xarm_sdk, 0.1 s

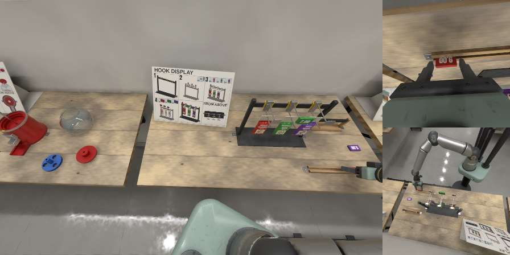R 601 -339 36, 45 24 -86, -47 88 0, 64. Base. Camera -5 185 773, 49 28 -83, 49 -87 0
arm.set_servo_cartesian([601.0, -339.5, 35.5, 179.8, 30.8, -152.3])
arm.set_gripper_position(497)
base.move(0.0, 0.0, 0.0)

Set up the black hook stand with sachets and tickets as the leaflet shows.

arm.set_servo_cartesian([601.0, -339.5, 35.5, 179.8, 30.8, -152.4])
arm.set_gripper_position(312)
base.move(0.1, -0.1, 0.0)
